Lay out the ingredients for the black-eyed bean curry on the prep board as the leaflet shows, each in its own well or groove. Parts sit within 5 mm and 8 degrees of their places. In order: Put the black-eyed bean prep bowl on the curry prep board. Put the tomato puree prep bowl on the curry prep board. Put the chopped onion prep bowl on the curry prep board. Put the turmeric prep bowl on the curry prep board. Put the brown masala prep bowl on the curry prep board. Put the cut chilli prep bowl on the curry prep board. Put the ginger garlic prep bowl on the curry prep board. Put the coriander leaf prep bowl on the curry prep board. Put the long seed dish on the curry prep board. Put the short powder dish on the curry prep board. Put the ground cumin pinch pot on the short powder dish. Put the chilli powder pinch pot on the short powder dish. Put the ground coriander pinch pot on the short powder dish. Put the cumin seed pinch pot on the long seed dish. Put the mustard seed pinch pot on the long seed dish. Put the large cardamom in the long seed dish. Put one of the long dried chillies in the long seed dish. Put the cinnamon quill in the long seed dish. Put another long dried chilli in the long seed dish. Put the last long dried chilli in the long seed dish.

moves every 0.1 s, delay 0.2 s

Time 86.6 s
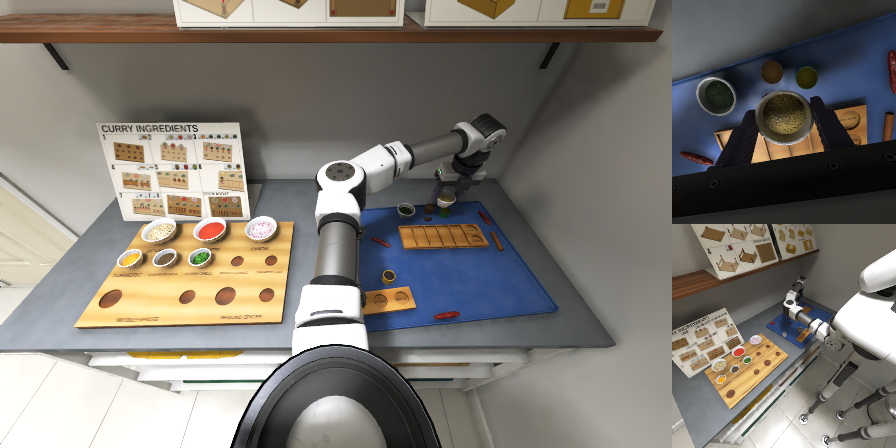C548 R582622387500599516600499504056e500573339 E500548

R445500485499497500500
R445501485499497500500e448506485
R444501485499497500500
R444501485500497500500
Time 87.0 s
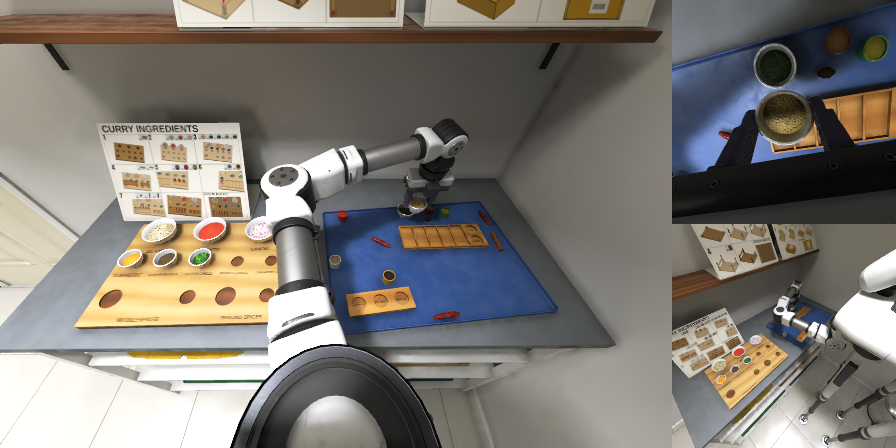C548 R559622381500599516600499507056e476573336 E500548

R444500485
R445500485499498501500
R444500485499497500500
R444500485499497500500e457505466
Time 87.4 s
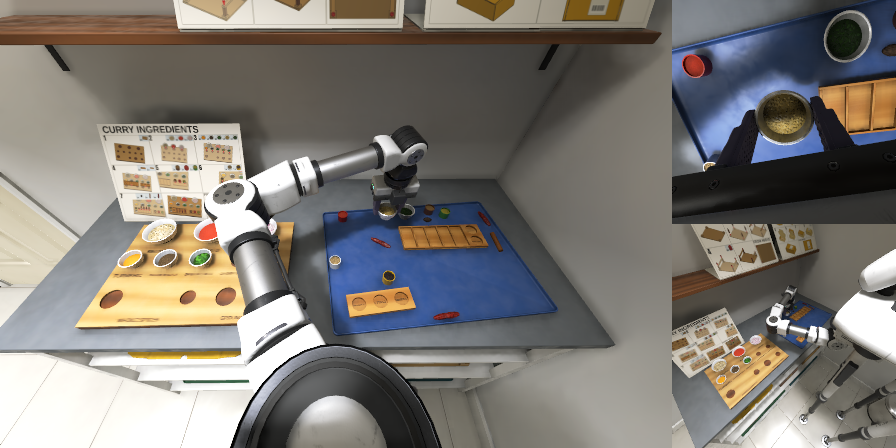C548 R536623374499599516599499511056e454575327 E500548

R444500485499497500500e459506463
R445501485e463504462
R445501485500498500500e465503459
R445501485500497500500e468503457
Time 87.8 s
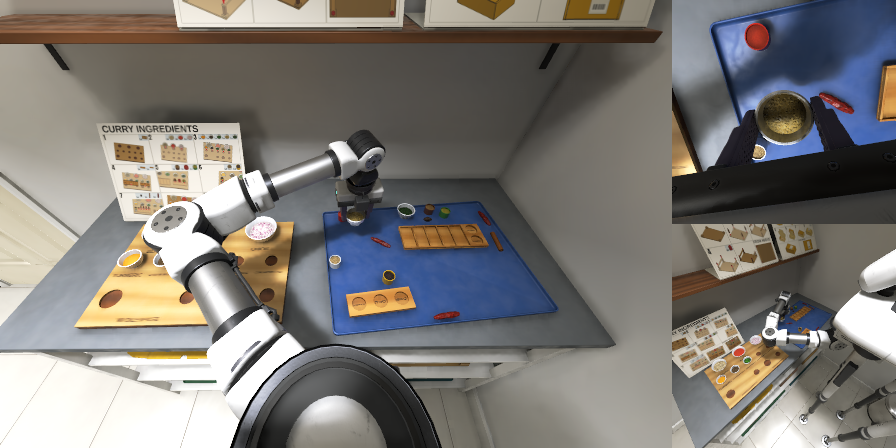C548 R512622368498599515599499515056e436576313 E500548

R444501485500497500500e471504456
R444501485500497501500e475504455
R444502484e478506455
R445501485500497500500
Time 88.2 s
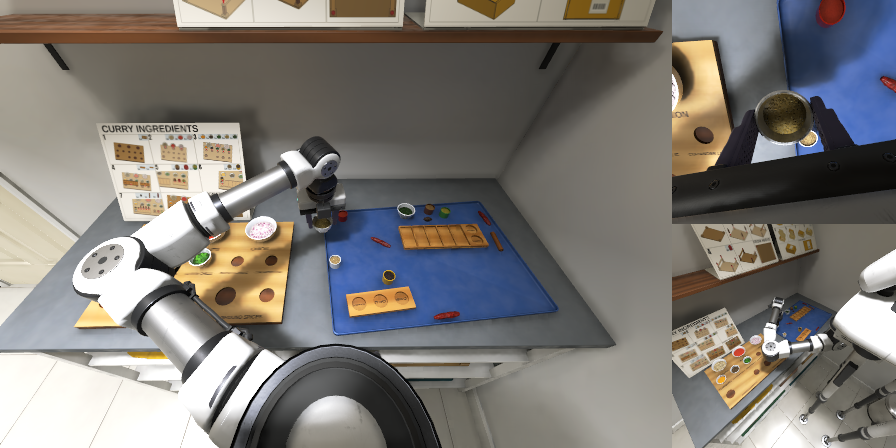C548 R489622362498599516598499519056e422577295 E500548

R445504484499497500500
R444502485499497500500
R444503484
R445503484500497500500
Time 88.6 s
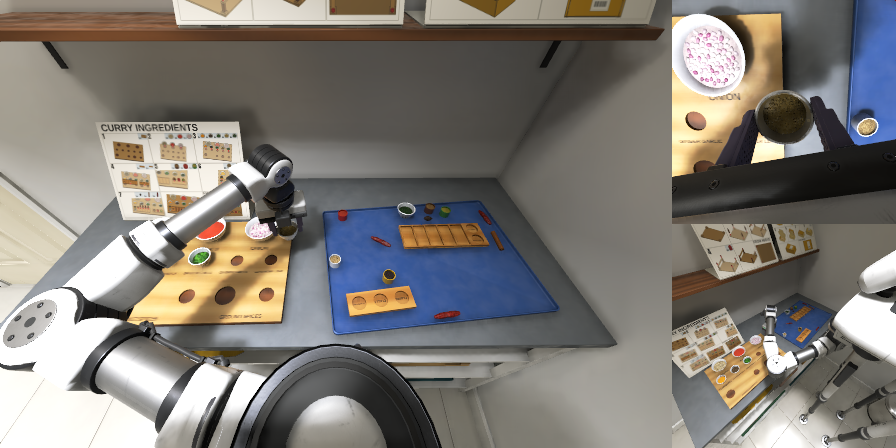C548 R466623356497599515597499522056e414579275 E500548

R448503485e495507463
R452503487500498501500
R462503490500498501500
R474503493
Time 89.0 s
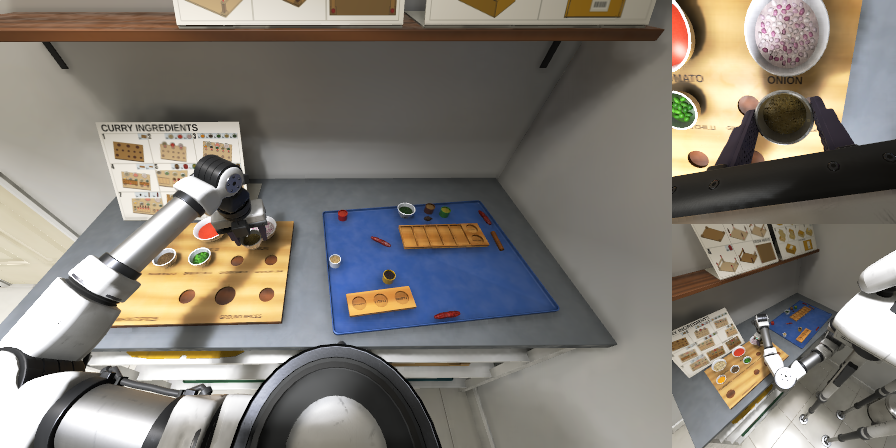C548 R444625350497599515597499525056e411581259 E500548

R487501496500499500500
hold
hold
hold
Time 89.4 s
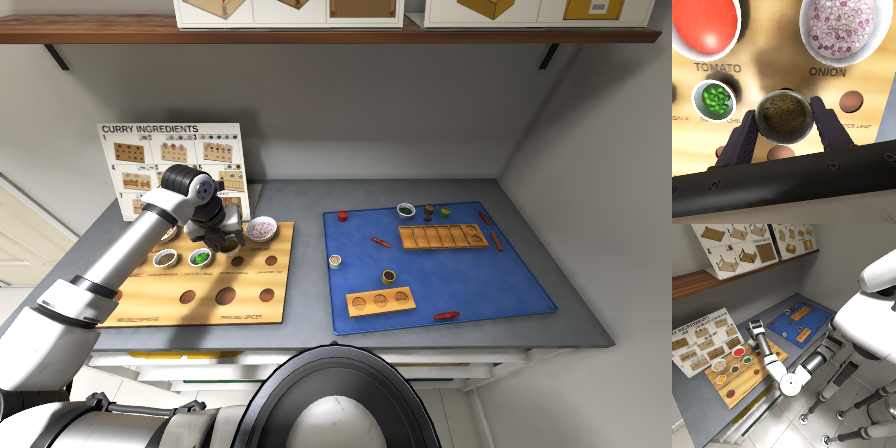C548 R432626347496599515596500527056e410582252 E500548

hold
R501509500
R502519499
R502525499
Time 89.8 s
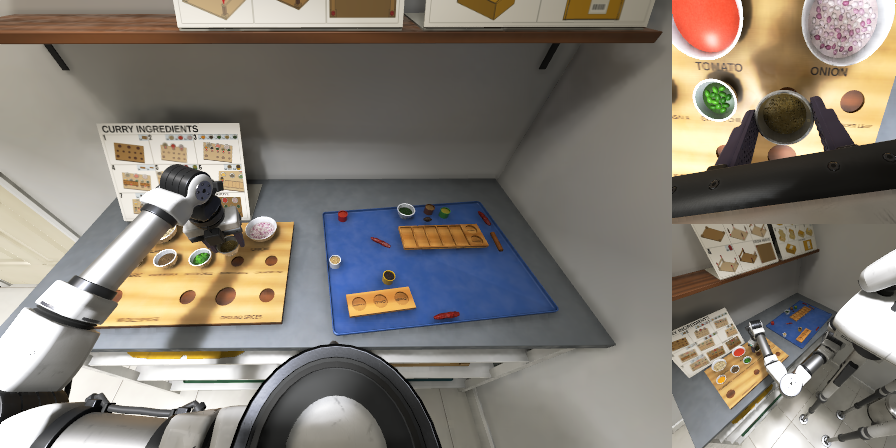C548 R432626347496599515596500528056e410582252 E500548

R501525500
R501520500500501500500
R501514500
R500507500
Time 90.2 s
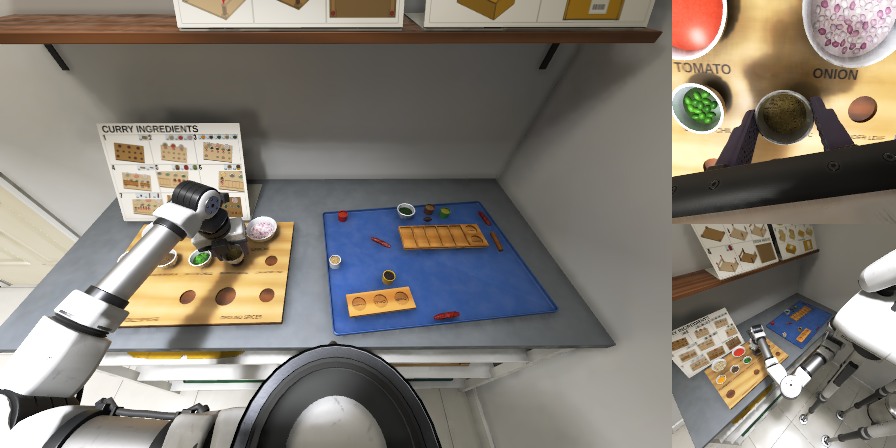C548 R432636347496599515596499528056e411586251 E500548

hold
hold
R500500500500500500513
hold
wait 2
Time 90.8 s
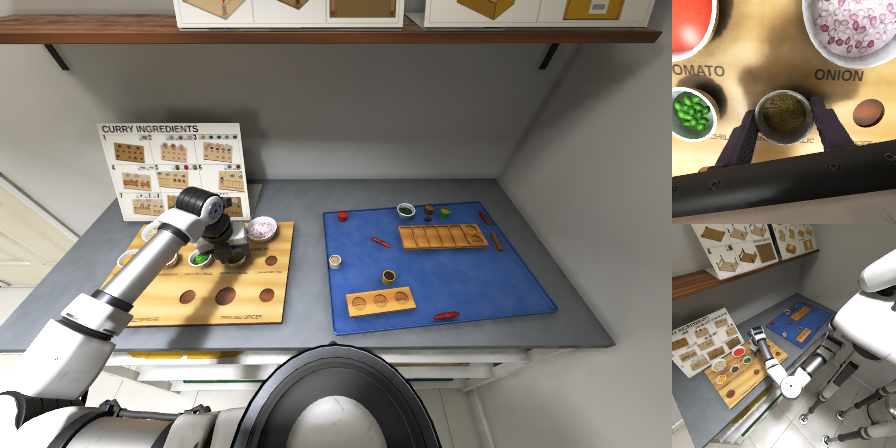C548 R432639347497599515596499527056e411588251 E500548

hold
hold
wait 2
R501489500
R505479502500500500505e499493505
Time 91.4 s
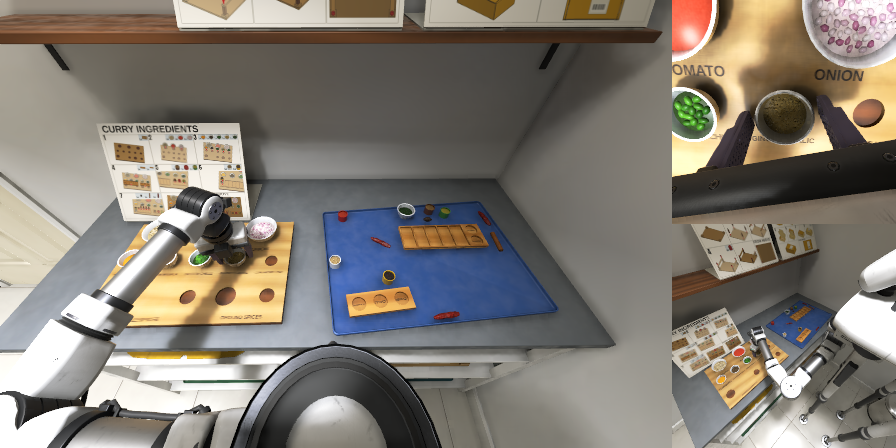C548 R432639347497599515596499527069e411588251 E500548

R518473507500501500500
R533475512499502500500
R545483517498503500500
R552493520498503499500
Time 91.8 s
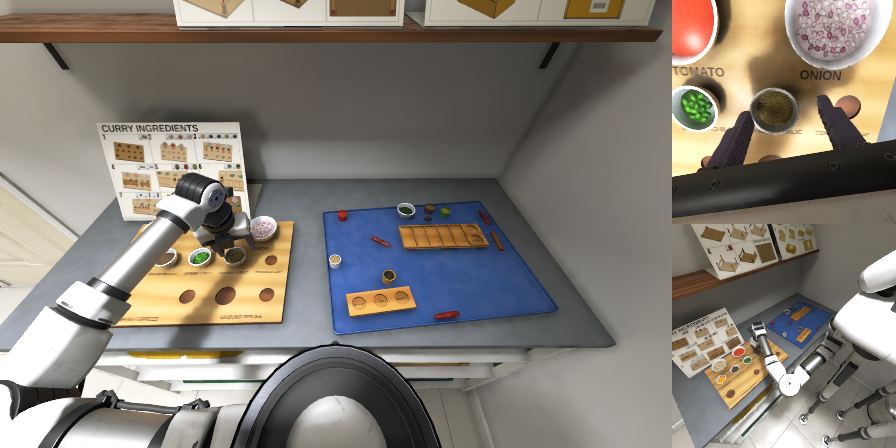C548 R437630348497599515597499526073e411585253 E500548

R555500521498503499500
R556501521498503500500e512500548
R556500520498504500500
R555500520498504499500
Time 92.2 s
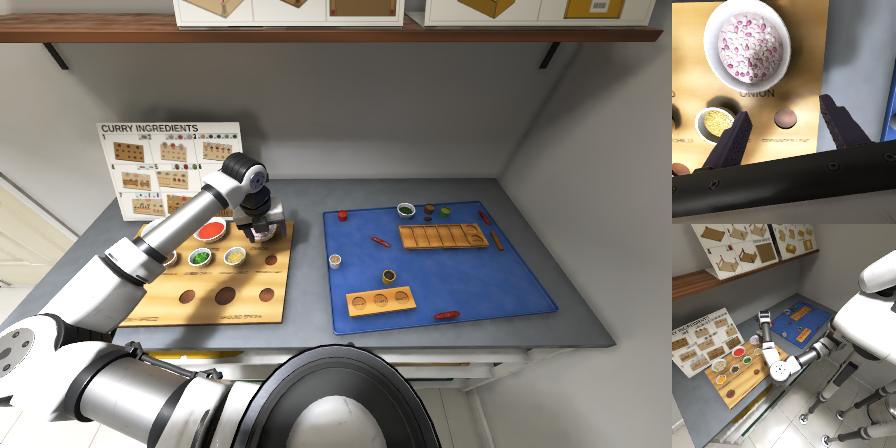C548 R459627356498599512598500522074e413581270 E500548

R555500520498504499500
R555500521499503499500
R555500521499503500500
R555501520498504500500
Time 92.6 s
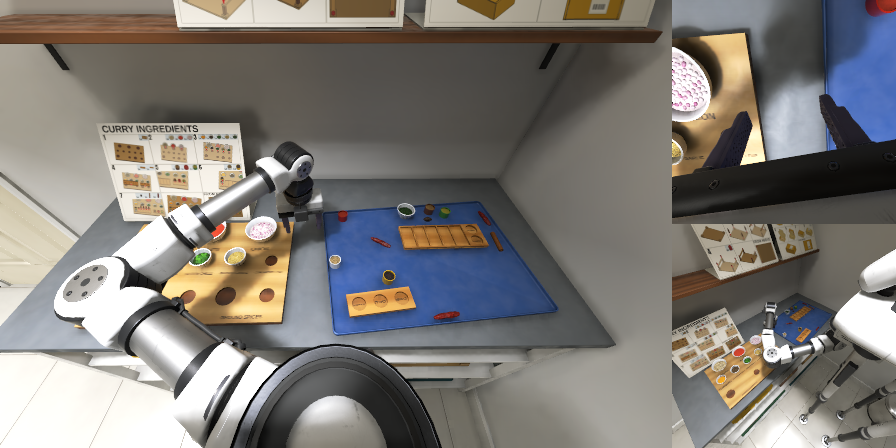C548 R482627364499600509599500516074e420580290 E500548

R555501520498504500500e537501545
R555501520499503499500
R555501520499503499500
R555502520498504500500
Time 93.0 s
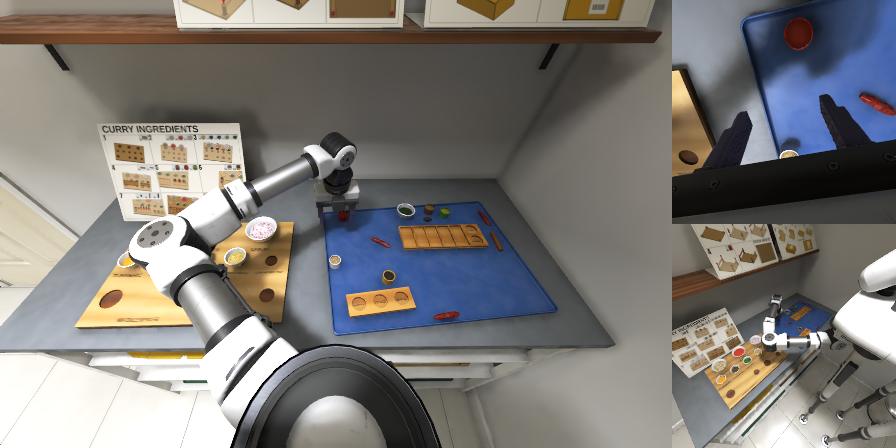C548 R505628373499600506599500512074e434579310 E500548

R555503520498504500500
R555503520499503500500
R554504520499503500500
R554504519499504500500
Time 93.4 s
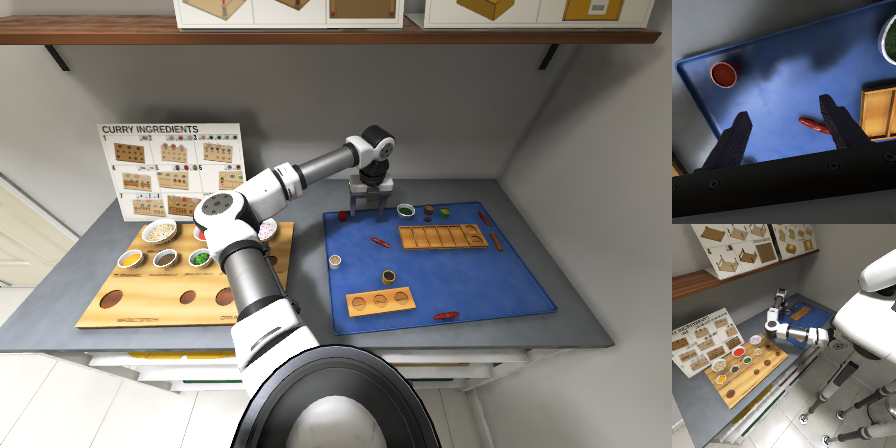C548 R528629381500600503600500507074e452579325 E500548

R552505519499504499500
R548505518499503499500e550504515
R537504514499502500500
R526503509
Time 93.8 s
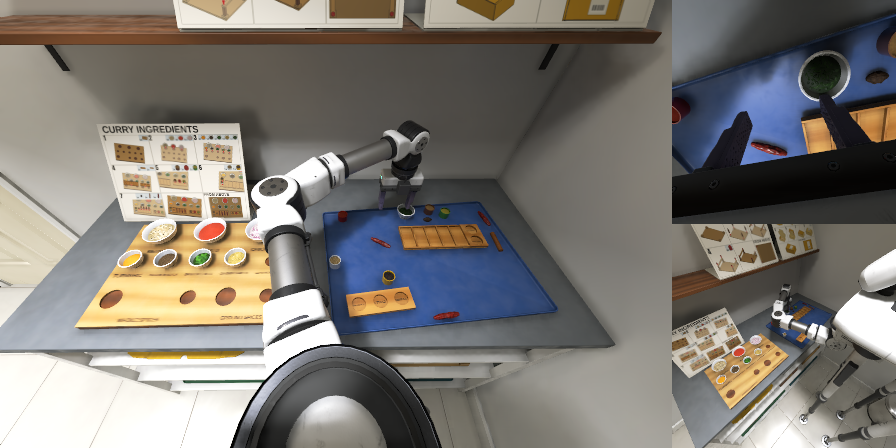C548 R550631389500600501600500502074e474578335 E500548

R512502505500501500500
hold
hold
hold
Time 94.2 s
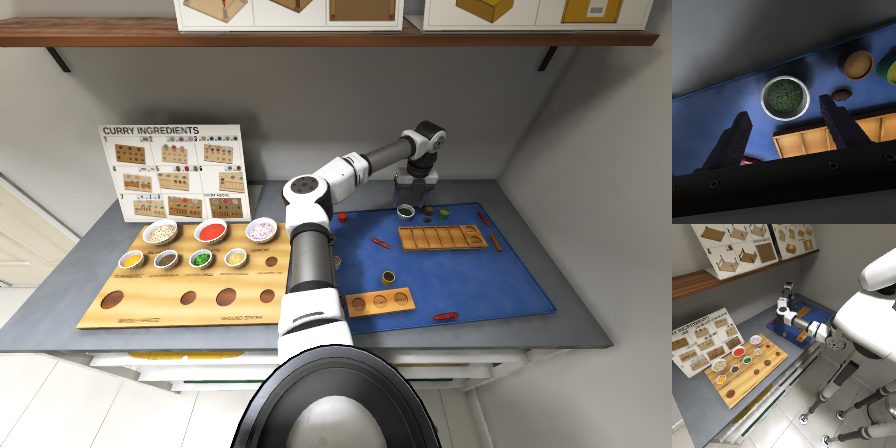C548 R559633392499600499600501500074e487579338 E500548

R501509502
R503519503501500499500
R502524502
R500521500
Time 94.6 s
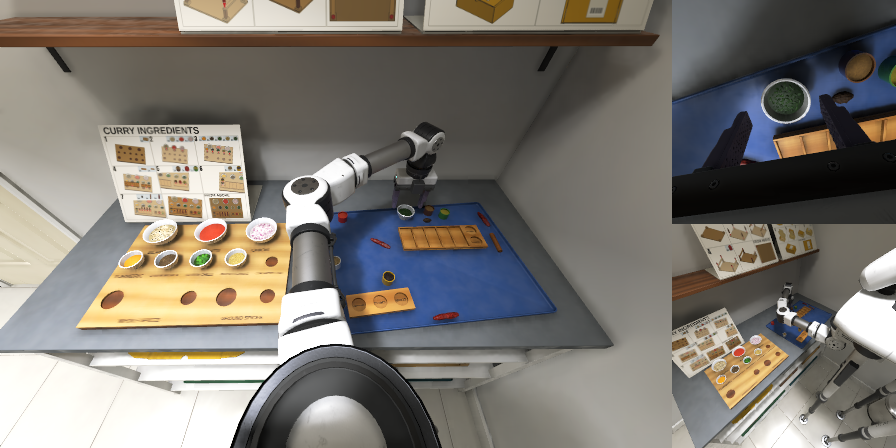C548 R560635393500600500600500500074e487580338 E500548

R500512500
hold
hold
R500500500500500500477
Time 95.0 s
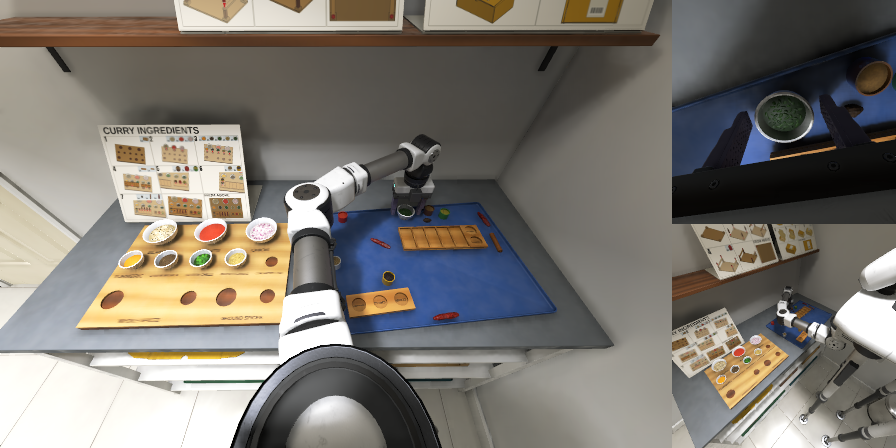C548 R560642393501600500600499500074e487584338 E500548

hold
hold
hold
hold
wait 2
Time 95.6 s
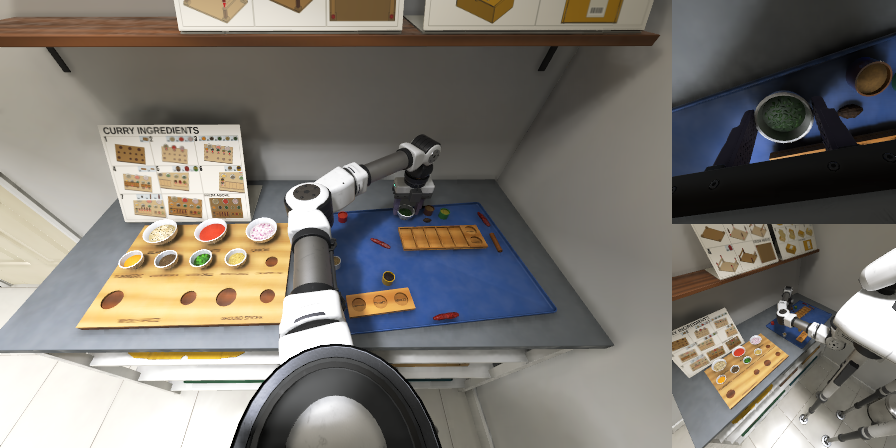C548 R560642393501600500600499500056e487584338 E500548

R500500500500500500494
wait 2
R500490500
R499478499
R494463498
R487457495
